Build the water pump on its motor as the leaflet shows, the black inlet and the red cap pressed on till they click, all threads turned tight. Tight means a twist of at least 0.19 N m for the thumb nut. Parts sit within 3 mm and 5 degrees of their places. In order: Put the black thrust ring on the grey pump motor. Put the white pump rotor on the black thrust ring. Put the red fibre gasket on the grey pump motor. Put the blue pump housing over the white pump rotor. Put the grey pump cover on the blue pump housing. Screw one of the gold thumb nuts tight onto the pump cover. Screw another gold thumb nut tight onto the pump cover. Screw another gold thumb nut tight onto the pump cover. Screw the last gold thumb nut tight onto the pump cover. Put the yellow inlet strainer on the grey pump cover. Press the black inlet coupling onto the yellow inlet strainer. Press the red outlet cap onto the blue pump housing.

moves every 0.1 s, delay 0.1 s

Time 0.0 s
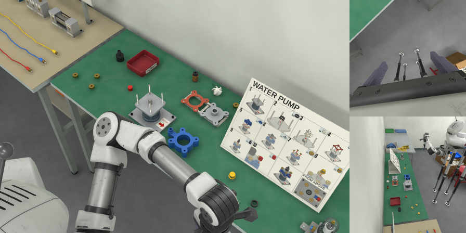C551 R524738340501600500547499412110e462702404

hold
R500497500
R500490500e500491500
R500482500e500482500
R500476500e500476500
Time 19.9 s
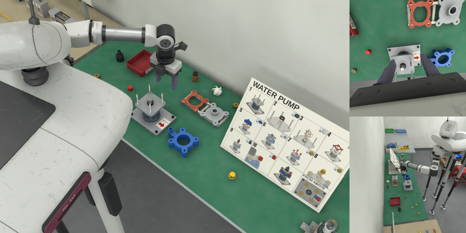C551 R498770513501600501582500443062e411706501

R557529526504504497500
R555534525505504497500
R554536524505504497500
R554534524504504496500
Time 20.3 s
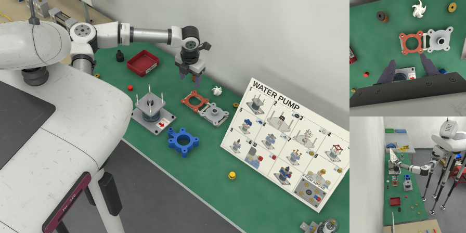C551 R521782523504600506579500439062e432714505

R552531524504503496500
R548529523503503497500
R535524517
R522519510502501499500
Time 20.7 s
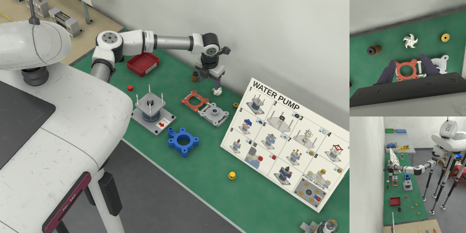C551 R539792531508599509577500436062e447721505

R509510505
R503504502
hold
R499500500500500500500
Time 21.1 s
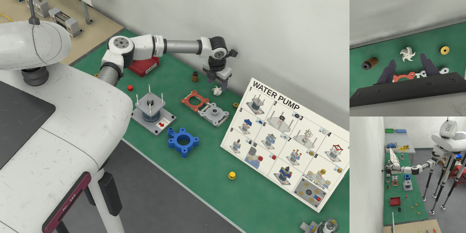C551 R545797534509599511576500435062e453724504

hold
R500500500
hold
R501506501
R502515502
R503523502500501500500
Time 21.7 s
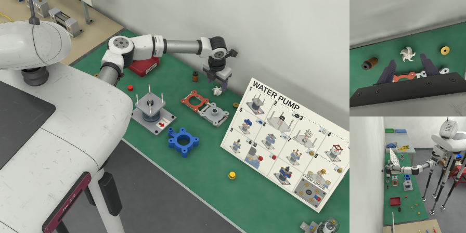C551 R545798534509599511576500435062e453724504

R503527502
R503521502
R502512501
R501504501
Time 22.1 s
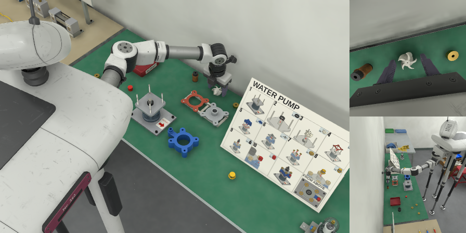C551 R546807535509599510575500434062e456730503

hold
hold
R500500500500500500473
hold
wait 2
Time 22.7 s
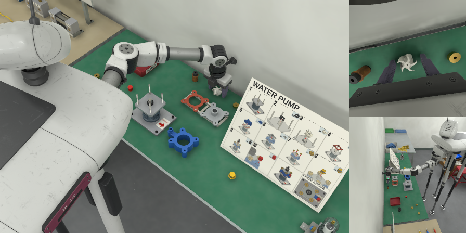C551 R546808535509599511575500434062e456730503

hold
hold
hold
hold
R499488499
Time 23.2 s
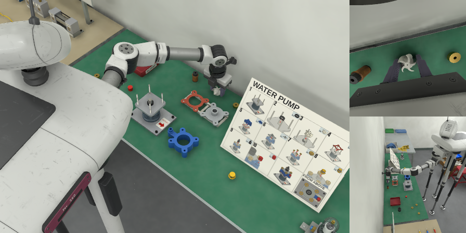C551 R546808535509599511575500434042e456730503

R498477498500499500500
R497472498500496500500
R497474497500491500500
R495471497500482500500
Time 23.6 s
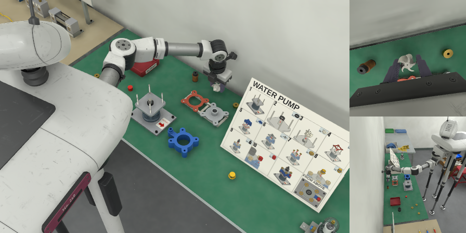C551 R545799534509599511579500439042e454725504

R490467495500474500500
R483468492500468500500
R478473488500466500500
R475478487500464500500
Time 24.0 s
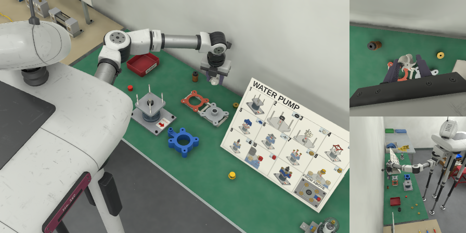C551 R541788532505599514595500469042e451718504

R474481487500464500500
R474482488500464500500e483489501
R474483489500464501500e483489500
R475484490500464500500
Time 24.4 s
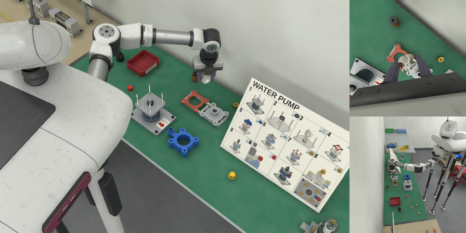C551 R529779526497599514597500524042e442711505

R474485490500464500500
R474487490500464500500
R474488489500464501500
R475489489500464500500
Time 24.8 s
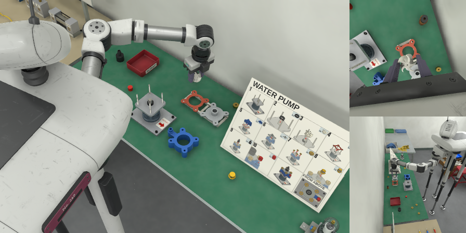C551 R519774522491599510574500567042e435706504

R475490489500465500500
R474491489500465500500
R473492488500464500500
R473493487500464500500
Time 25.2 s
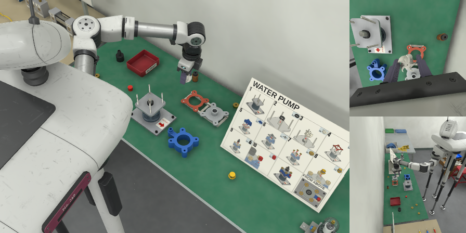C551 R508770517487599505534500594042e426701503

R473494487500464500500
R472494487500464501500
R471495487500464501500
R470496486500464500500
